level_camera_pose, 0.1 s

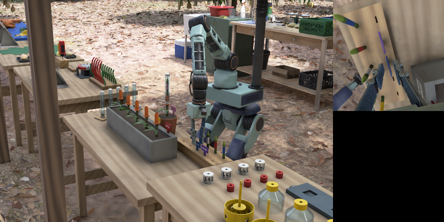R 153 748 1849, 0 100 0, -89 0 -46, 28. Camera 1550, 0 31 95, 100 -1 0
R538687712500600500411500454028

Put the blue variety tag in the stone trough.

R538688712500600500411500454028
